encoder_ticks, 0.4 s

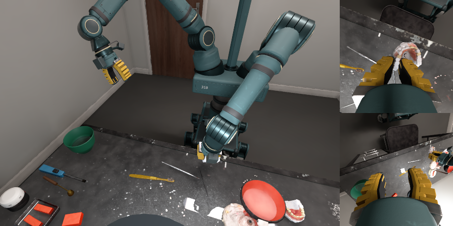R joints 40 21 9 91 0 68 -28, 481 -430 297, 3 40 -92, 5 92 40, 48. L joints -17 69 -3 73 -6 54 33, 586 -49 79, -22 -14 -97, -19 98 -10, 7. Torso joints 112. Camera 993 -53 618, -73 -24 -64, -30 95 -2
2498,2291,2155,3085,2051,2822,1731,48,1850,2830,2019,2879,1977,2659,2427,7,112

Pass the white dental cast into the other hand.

2537,2482,2209,3013,2213,2806,1675,47,1805,2901,2023,2757,2106,2694,2671,1,112
